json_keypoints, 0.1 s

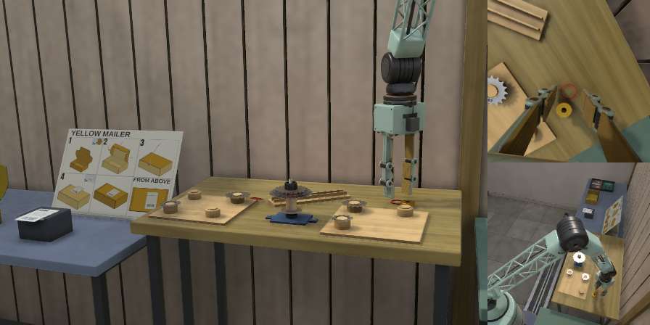R 405 -666 44, 0 0 -100, -64 -77 0, 56. Base. Camera 228 912 463, 37 -90 -21, -93 -37 -4
{"arm": {"points": [404.7, -665.5, 164.1, 429.2, -636.9, 44.0, 380.5, -694.9, 44.2]}, "base": [0.0, 0.0, 0.000]}

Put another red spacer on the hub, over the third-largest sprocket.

{"arm": {"points": [405.2, -665.2, 158.1, 429.6, -636.6, 38.1, 380.9, -694.6, 38.2]}, "base": [0.1, 0.0, 0.000]}
